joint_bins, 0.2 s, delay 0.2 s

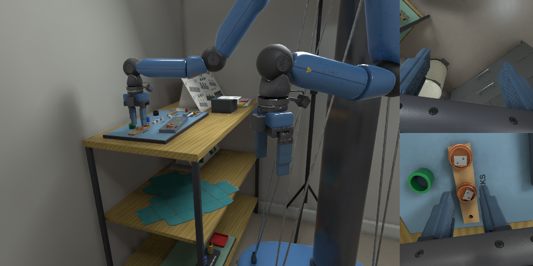R joints 18 28 65 0 -93 -74, 577 -377 913, 0 0 -100, -83 56 0, 36. L joints 0 -23 129 0 -106 0, 288 215 939, 0 0 -100, 0 100 0, 94. Torso joints 795. Base. Camera 578 749 1200, -21 -93 -30, -97 24 -5

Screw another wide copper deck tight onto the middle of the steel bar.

128 129 122 129 133 128 98 128 128 128 128 128 128 255 128 128 128 128
